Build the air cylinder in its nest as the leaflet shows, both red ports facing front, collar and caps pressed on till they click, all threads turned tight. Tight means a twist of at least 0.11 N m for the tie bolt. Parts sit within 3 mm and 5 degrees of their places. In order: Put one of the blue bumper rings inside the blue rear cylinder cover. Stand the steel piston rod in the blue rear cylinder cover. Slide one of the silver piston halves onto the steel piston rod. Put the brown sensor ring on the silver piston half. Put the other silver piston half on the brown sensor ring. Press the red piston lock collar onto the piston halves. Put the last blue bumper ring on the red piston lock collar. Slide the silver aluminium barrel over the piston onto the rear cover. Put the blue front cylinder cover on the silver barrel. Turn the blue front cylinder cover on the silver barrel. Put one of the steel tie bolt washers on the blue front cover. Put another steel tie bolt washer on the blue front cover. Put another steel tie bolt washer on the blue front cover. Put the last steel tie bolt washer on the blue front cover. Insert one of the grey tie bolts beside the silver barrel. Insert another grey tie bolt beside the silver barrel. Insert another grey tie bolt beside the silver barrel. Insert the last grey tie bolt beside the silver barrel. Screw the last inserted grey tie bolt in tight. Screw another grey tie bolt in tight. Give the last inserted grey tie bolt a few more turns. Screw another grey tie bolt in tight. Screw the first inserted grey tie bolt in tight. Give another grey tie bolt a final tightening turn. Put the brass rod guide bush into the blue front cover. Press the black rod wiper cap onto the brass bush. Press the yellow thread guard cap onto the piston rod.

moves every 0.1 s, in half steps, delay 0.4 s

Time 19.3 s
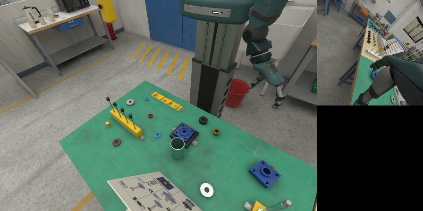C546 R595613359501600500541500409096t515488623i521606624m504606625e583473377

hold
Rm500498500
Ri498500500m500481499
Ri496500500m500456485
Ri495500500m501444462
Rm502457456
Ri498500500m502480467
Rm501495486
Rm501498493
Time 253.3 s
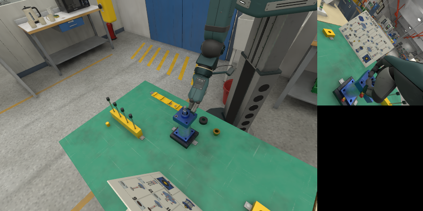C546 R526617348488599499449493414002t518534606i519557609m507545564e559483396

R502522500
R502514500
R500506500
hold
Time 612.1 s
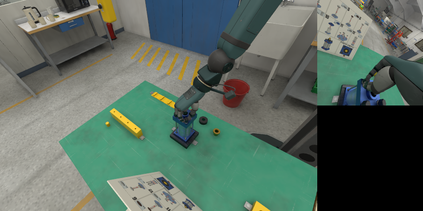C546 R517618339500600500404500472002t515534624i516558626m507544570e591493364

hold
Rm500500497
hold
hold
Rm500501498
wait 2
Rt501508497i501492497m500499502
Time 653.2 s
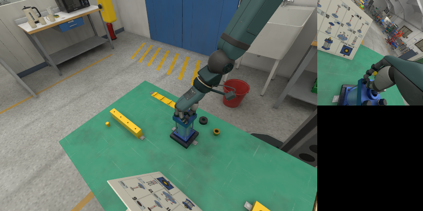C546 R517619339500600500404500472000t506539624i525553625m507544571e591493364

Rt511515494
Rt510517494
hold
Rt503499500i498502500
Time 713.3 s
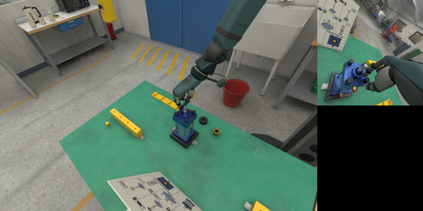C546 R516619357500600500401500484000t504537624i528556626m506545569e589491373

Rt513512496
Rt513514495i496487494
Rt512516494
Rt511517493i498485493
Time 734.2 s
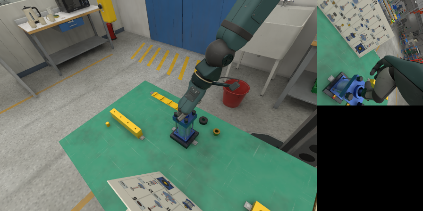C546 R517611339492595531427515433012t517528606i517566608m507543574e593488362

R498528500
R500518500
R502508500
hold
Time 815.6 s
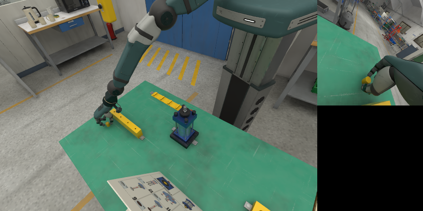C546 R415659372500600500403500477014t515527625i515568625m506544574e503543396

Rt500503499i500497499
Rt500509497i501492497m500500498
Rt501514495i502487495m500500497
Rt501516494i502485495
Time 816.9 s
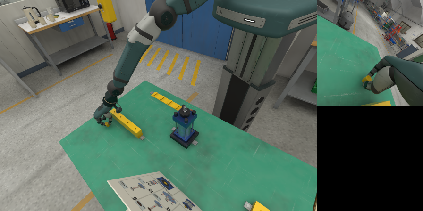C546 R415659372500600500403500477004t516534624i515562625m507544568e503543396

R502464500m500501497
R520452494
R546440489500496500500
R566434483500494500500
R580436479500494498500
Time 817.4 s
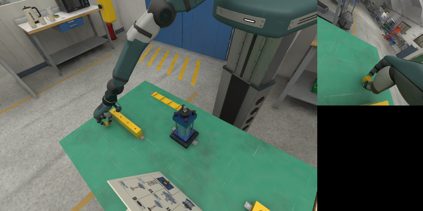C546 R415657372500600500403500477004t516534624i515562625m507544565e502540396

R586440477500492498500
R586442477500492498500
R586442477500490498500
R588442477502490498500
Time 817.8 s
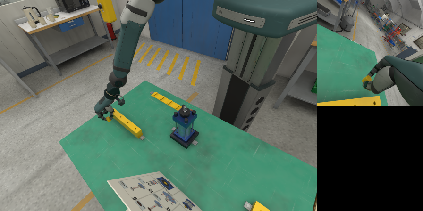C546 R424644370499600500403499475004t516534624i515562625m507545562e498518393

R588442475500490498500
R586444475500490498500
R588444475500488498500
R588442475500488498500
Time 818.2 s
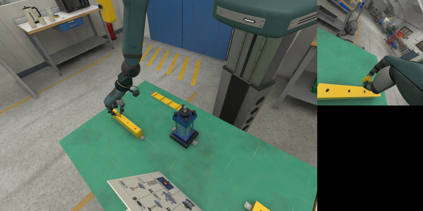C546 R440633366499600499405499470004t516534624i515562625m507545562e501498389

R588442475500488498500
R588446475500486498500
R592452473500486498500
R594456473500484498500
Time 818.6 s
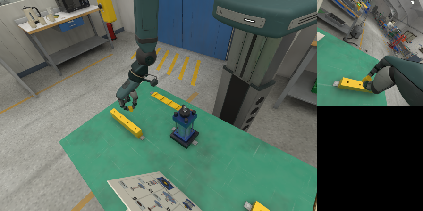C546 R461619361499600500408499462004t516534624i515562625m507545562e508481385

R598464471500482498500
R602474471500480498500
R602486471500478498500
R600498471500478498500
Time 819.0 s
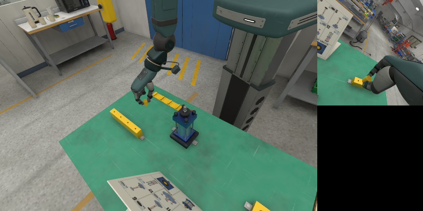C546 R480607357499600500412499453004t516534624i515562625m507545562e518468381

R586508473500480498500
R564512479500484498500
R540510486500490500500
R518506492
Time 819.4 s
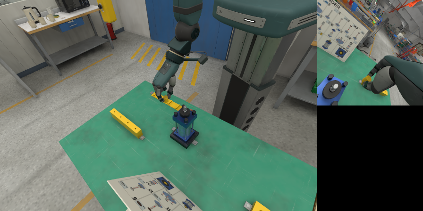C546 R499601353499600500418499443004t516534624i515562625m507545562e527461375

hold
R502500498
R502500500500500500500
hold
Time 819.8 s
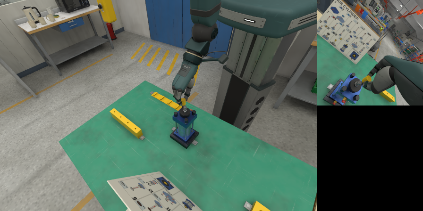C546 R516603348500600500427500432004t516534624i515562625m507545562e531462369

hold
R502510500
R502518500
R502520500
R500518500
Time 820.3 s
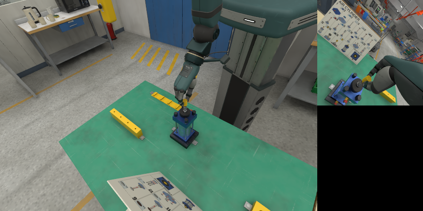C546 R516603348500600500427500431004t516534624i515562625m507545562e532462368

R500518502
R502518502
hold
R500504500
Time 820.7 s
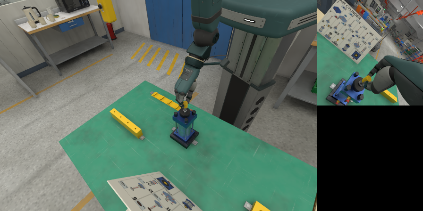C546 R517607348500600500427500431004t516534624i515562625m507545562e530466366

hold
hold
Rt501517494i503482493
R500504500t503525490i505474489
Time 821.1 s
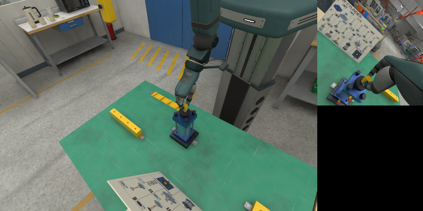C546 R517609348500600500427500431004t516534624i515562625m507545562e528469365

R500508500t503526489i505473488
R500510500
R500510500
R500510502
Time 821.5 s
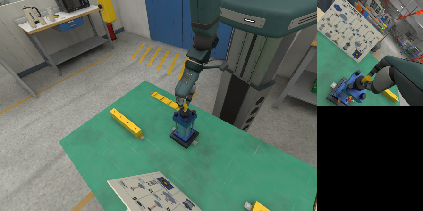C546 R517610348500600500427500431004t515534624i515561625m507545562e528469364

R502512502
hold
hold
hold
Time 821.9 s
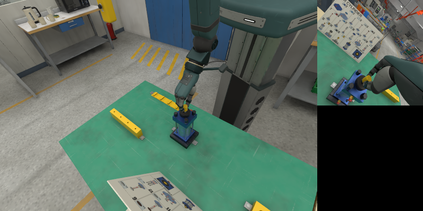C546 R517611348500600499427499431004t516535624i516561625m507545562e528471364

R500510500
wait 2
R500504500t502519493i503480492
R500508500504498498500t501507498i501493498
Rt500499500i500501500
R502508502t500497500i500503500
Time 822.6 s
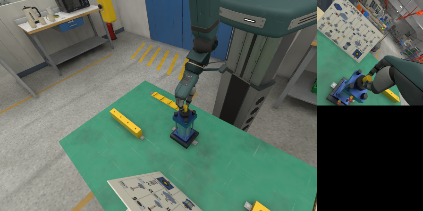C546 R517612348500600499427499431003t516535624i516561625m507545562e527472363

Rt500495500i500505500
R500498500t500481500i499517500m500499505
R500476500t500475500i499525500m500498507
R502454502i499518500m500499508
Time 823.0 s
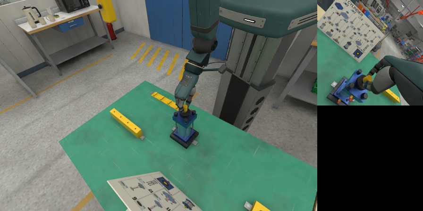C546 R517612348500600501428501431006t515533624i516563625m507545562e527472364

R506432506t500489500m500500506
R508418508m500500505
R498412498
R490420490
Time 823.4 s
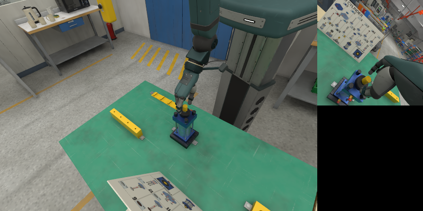C546 R517611348500600501428501431028t515518624i516578626m507544566e528470364

R494450494
R500482500
hold
hold
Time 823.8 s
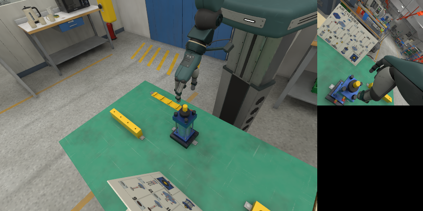C546 R517592348500600501428501431043t515507624i515586625m507543574e538453373

hold
hold
hold
R500500500
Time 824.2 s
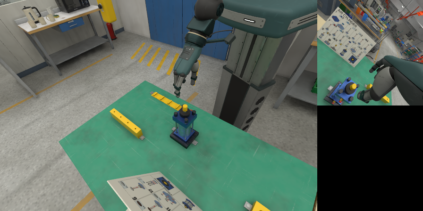C546 R517588348500600501428501431043t515507624i515586625m507543574e543447378

hold
hold
hold
hold
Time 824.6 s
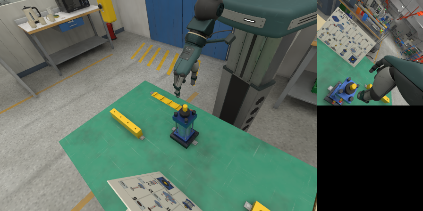C546 R517588348500600501428501431043t515507624i515586625m507543574e543447378

hold
hold
hold
hold
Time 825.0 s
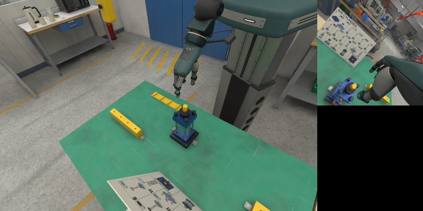C546 R517588348500600501428501431043t515507624i515586625m507543574e543447378

done
